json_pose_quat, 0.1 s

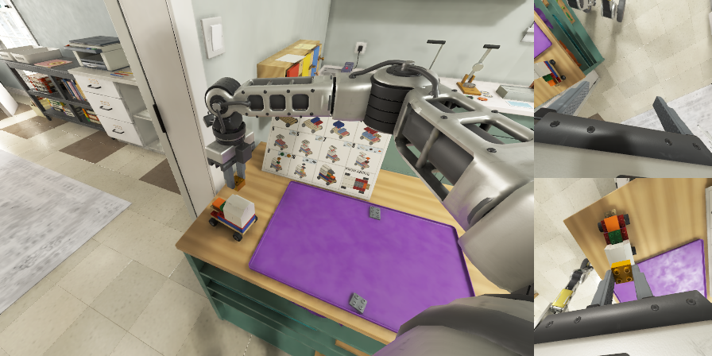R 509 -121 198, 0 0 -100, 53 -85 0, 30. L 359 291 422, 0 0 -100, 0 100 0, 110. Base. Head -24 42. Camera 116 -34 558, 68 -30 -67, -41 -91 0
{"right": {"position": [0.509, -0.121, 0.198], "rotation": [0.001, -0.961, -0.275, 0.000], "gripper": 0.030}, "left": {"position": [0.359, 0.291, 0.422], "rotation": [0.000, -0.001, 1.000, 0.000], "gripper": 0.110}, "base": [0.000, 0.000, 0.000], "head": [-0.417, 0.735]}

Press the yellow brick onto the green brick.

{"right": {"position": [0.540, -0.094, 0.186], "rotation": [0.001, -0.958, -0.287, 0.001], "gripper": 0.000}}
